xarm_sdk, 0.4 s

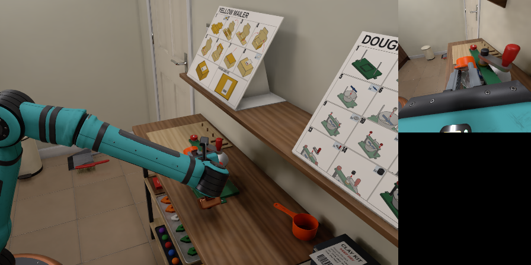R 787 22 160, 3 98 -20, 99 -1 13, 18. Base. Camera 557 -900 722, 23 86 -45, 96 -27 -2
arm.set_servo_cartesian([787.4, 22.0, 160.3, 146.1, -76.2, 122.8])
arm.set_gripper_position(141)
base.move(0.0, 0.0, 0.0)

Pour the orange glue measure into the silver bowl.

arm.set_servo_cartesian([787.4, 22.0, 160.3, 145.8, -76.2, 123.0])
arm.set_gripper_position(1)
